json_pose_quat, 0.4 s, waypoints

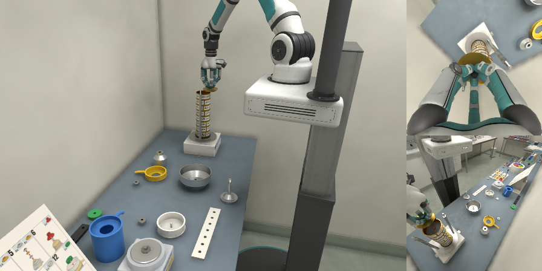R 486 -342 381, -1 0 -100, 99 15 -1, 12, tips 0 -13 147, 12 -4 148, 8 12 147, -9 12 148, -13 -4 146. Base. Camera -40 1046 749, 34 -85 -41, -92 -38 1
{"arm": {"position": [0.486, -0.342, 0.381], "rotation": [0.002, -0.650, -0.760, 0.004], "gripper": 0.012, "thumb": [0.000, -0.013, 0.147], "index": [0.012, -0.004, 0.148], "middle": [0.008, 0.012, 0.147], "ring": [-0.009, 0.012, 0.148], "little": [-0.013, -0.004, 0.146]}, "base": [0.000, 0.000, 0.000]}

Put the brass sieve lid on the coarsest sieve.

{"arm": {"position": [0.524, -0.336, 0.380], "rotation": [0.000, -0.651, -0.759, 0.002], "gripper": 0.000, "thumb": [0.000, -0.006, 0.143], "index": [0.002, 0.000, 0.142], "middle": [0.004, 0.004, 0.142], "ring": [-0.002, 0.003, 0.142], "little": [-0.005, -0.002, 0.142]}}
